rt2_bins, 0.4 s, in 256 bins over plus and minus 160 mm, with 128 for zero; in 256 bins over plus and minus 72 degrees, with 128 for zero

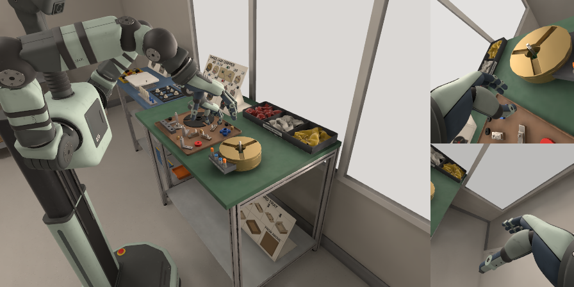R 525 -250 458, 0 0 -100, 100 0 0, 81, tips 13 -10 103, 18 89 104, 3 89 105, -11 90 102. L 535 289 145, 0 0 -100, -100 -3 0, 34, tips 12 -16 104, 20 -63 105, 5 -62 105, -8 -34 55. Base. Camera 515 -851 762, 1 84 -54, 100 -6 -7

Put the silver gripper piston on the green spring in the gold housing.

0 128 128 128 128 128 128 0 128 128 128 128 128 128 128 128 128 128 128 128 69 198 121 128 127 134 148 128 128 128 128 128 128 128 128 128 128 128 128 128 128 128
